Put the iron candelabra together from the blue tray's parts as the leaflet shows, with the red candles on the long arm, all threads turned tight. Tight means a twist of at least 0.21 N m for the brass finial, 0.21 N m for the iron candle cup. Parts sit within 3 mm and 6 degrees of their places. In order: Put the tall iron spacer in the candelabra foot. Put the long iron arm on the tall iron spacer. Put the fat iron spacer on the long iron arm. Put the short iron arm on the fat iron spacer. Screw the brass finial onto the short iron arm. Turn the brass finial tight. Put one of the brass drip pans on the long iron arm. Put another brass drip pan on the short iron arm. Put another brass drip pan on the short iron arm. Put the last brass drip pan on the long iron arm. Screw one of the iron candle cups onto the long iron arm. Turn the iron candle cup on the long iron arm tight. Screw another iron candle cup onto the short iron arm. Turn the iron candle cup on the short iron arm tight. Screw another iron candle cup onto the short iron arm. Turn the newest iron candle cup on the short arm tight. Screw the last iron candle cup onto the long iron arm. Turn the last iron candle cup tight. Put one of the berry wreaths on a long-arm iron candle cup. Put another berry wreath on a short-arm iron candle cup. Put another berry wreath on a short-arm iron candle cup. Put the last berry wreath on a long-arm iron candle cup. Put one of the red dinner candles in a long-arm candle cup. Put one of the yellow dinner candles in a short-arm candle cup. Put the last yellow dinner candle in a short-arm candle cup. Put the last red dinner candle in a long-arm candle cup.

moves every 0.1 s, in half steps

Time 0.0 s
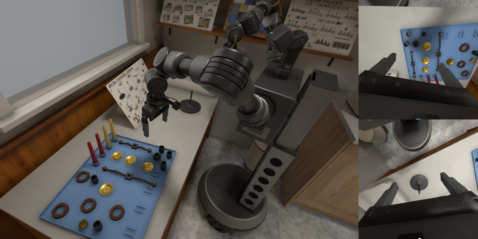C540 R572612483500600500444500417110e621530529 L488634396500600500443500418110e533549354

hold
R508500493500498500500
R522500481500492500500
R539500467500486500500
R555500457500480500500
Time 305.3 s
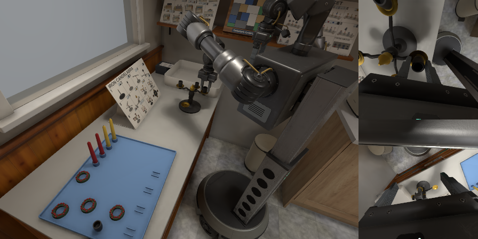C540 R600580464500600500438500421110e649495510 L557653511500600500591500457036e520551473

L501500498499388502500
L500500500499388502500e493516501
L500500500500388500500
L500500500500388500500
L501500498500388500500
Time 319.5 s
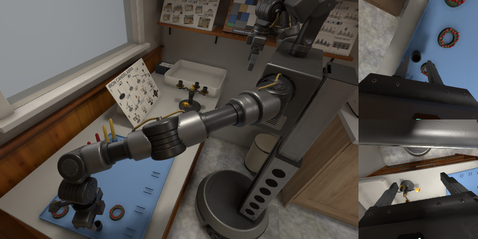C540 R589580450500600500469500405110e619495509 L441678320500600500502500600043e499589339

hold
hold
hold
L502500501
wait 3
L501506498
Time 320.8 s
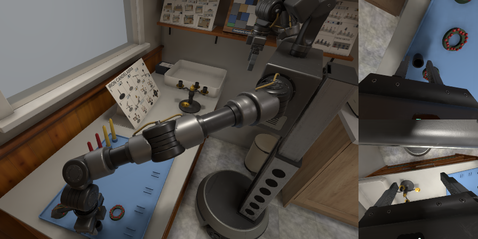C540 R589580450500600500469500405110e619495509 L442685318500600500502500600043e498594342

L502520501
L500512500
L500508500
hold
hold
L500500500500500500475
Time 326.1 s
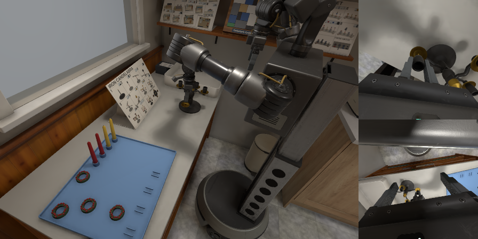C540 R589580450500600500469500405110e619495509 L526659490500600500502500600028e510564436

L502516505
L500510500
L500504500
hold
L500500500
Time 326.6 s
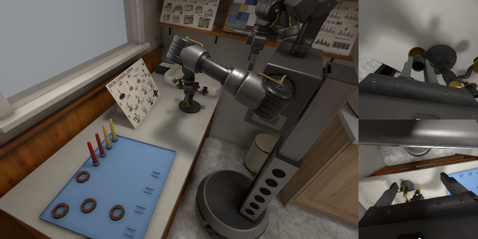C540 R589580450500600500469500405110e619495509 L526661491500600500502500600028e510566437

hold
hold
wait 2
L500498496
L498502495
L497504497
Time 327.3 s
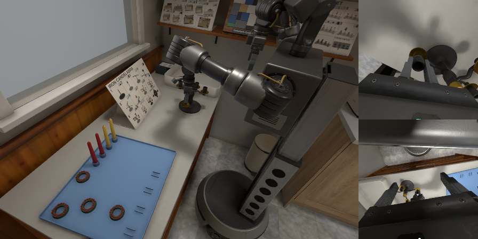C540 R589580450500600500469500405110e619495509 L526661490500600500502500600028e510566437

L500508500
L500508500
L502508501
L500508500
L500510500
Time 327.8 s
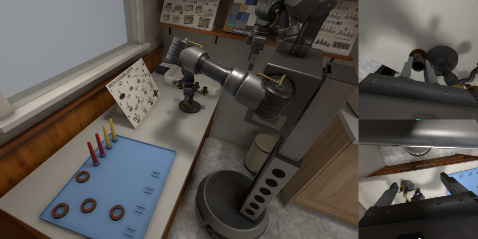C540 R589580450500600500469500405110e619495509 L526664490500600500502500600028e510568437

L502510501
L502508501
hold
L500500500
hold
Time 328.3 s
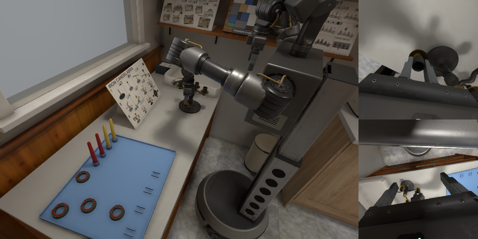C540 R589580450500600500469500405110e619495509 L526664490500600500502500600028e510568437

hold
hold
hold
hold
L502500501500508500500
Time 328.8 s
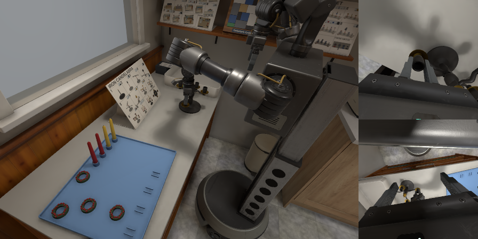C540 R589580450500600500468500405110e619495509 L526664490500600500502500600028e510568437

L503500499500520500500
L503500499500540500500
L503500499500558500500
L503500499500580500500
L503500499500594500500
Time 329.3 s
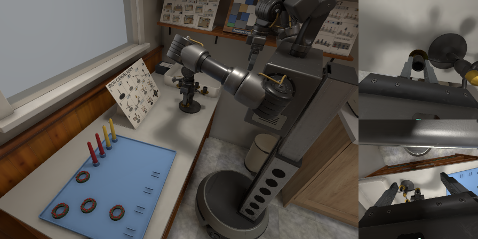C540 R589580450500600500469500405110e619495509 L526664490500600500551500586028e511566438

L501500498500600500500e512474508
L501500498500602500500
L501500498500602500500
L501500498500600500500
L501500498500602500500
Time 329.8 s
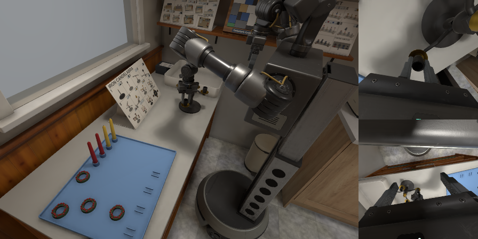C540 R589580450500600500468500405110e619495509 L526664490500600500599500512028e513559439

L499500497500602500500
L499500497500602500500e508490506
L499500497500600500500e500500500
L499500497500600500500e500500500
L498500499500602500500e498504499
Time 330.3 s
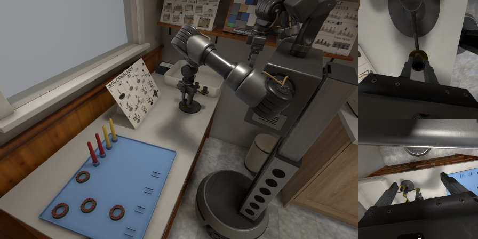C540 R589580450500600500468500405110e619495509 L526664490500600500570500428028e515557440

L498500499500602500500
L498500499500598500500e498504499
L498500499500584500500
L498500499500564500500
L498500499500536500500
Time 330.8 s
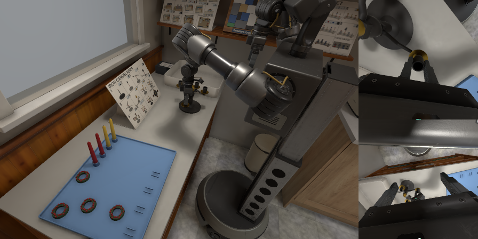C540 R589580450500600500468500405110e619496509 L526664490500600500503500400028e516556441

hold
hold
L498500499500500500500
L498500499499500502510
L498500499499496502508
L500500500500488500500
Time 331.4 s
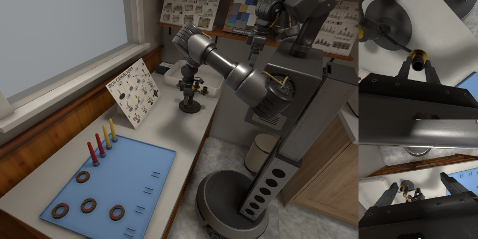C540 R589580450500600500469500405110e619496509 L525664490500600500502500400036e516556441

L502500501500464500500
L502500501500438500500
L500500500500414500500
L500500500500400500500
L500502500500392500500
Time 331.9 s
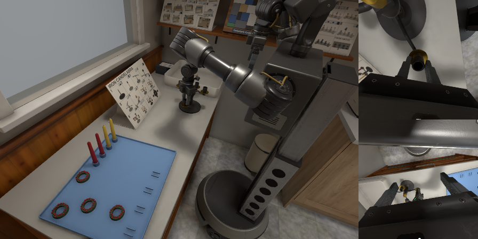C540 R589580450500600500469500405110e619496509 L526664490500600500558500418036e513560439

L500500500500390500500
L500500500500392500500
L500500500500392500500
L500500500500390500500
L500500500499392502500
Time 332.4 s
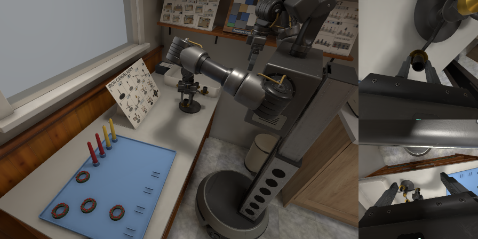C540 R589580450500600500469500405110e619496509 L525664490501600500600499505036e509568437

L501500498499392502500
L503500499500392500500e498508499
L500500500500392500500e500500500
L500500500500390500500e500498500
L500500500500392500500e500500500
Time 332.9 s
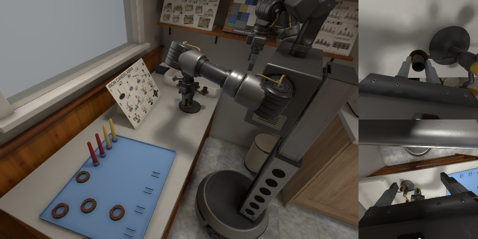C540 R589580450500600500469500405110e619495509 L526664490500600500551500586036e509571436

L500500500500390500500e500498500
L500500500500390500500e500500500
L500500500500392500500e500502500
L500500500500392500500e500500500
L502500501500392500500e500500500
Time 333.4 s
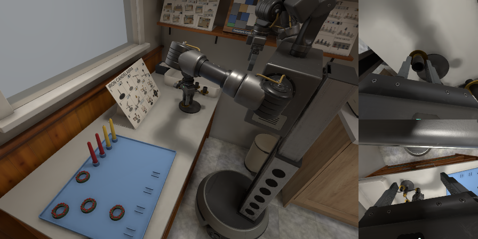C540 R589580450500600500469500405110e619495509 L525664490500600500455500589036e509571436

L502498501500392500500e500498500
L501500498500392500500e500500500
L500500500500390500500e500496500
L500500500500394500500
L500498500500410500500e500500500
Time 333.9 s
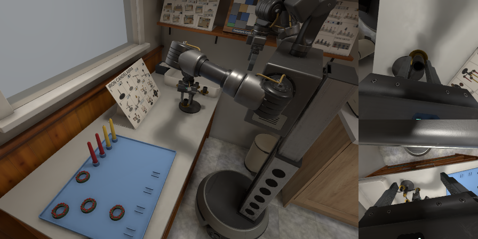C540 R589580450500600500469500405110e619495509 L526664490499600500401499511036e509571437

L501500498501430498483e502492501
L500500500500450500500
L500500500500470500500
L500500500500496500500
L500500500500518500500
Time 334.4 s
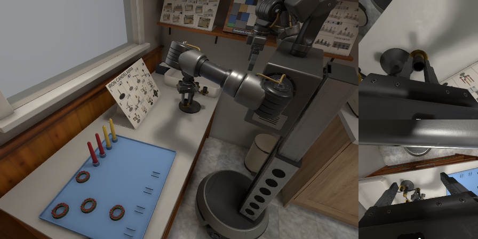C540 R589580450500600500469500405110e619495509 L526664490500600500404500474028e509571437

L500500500500544500500
L500500500500566500500e506484505
L500500500500588500500
L500500500500604500500e510472507
L500500500500610500500
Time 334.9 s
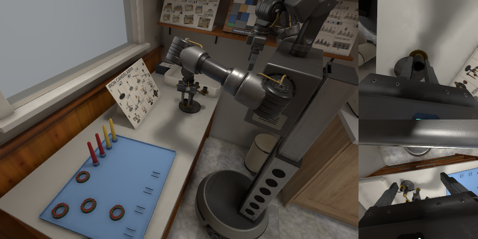C540 R589580450500600500469500405110e619495509 L526664490500600500407500538028e510566437

L500500500500612500500
L500500500500612500500e514472508
L500500500500612500500
L500500500499612502500
L500500500500614500500
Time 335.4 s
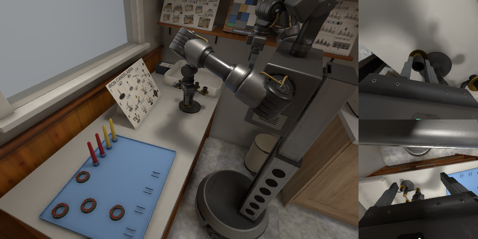C540 R589580450500600500469500405110e619495509 L526664490500600500484500599028e514559440

L500502500500614500500
L500502500499612502500e506494505
L500502500500612500500e500502500
L500502500500612500500e498504499
L500502500500612500500e500500500
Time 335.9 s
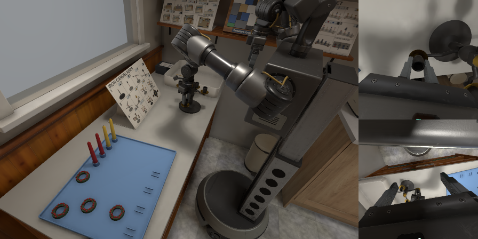C540 R589580450500600500469500405110e619496509 L526664490500600500577500564028e515557441

L500502500500612500500e496504498
L500502500500612500500e498502499
L500502500500614500500e498504499
L500502500500612500500e498504499
L500502500500612500500
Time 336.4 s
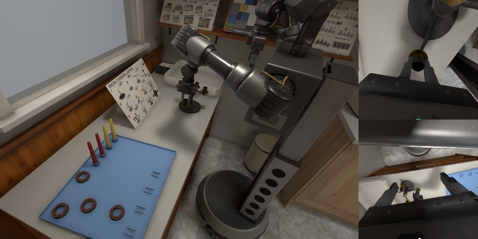C540 R589580450500600500469500405110e619495509 L526664490500600500595500467028e515558441

L500502500500612500500e502498501
L500502500500612500500e500500500
L500502500500614500500e496506498
L500502500500612500500
L500502500500594500500
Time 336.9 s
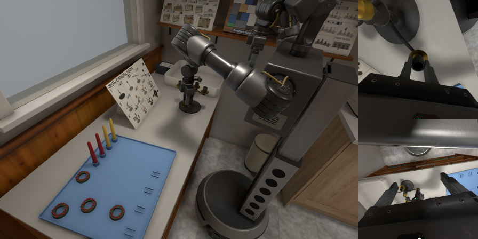C540 R589580450500600500468500405110e619495509 L526664490500600500522500402028e516557441

L500502500500572500500
L500502500500540500500
L500502500500514500500
hold
hold
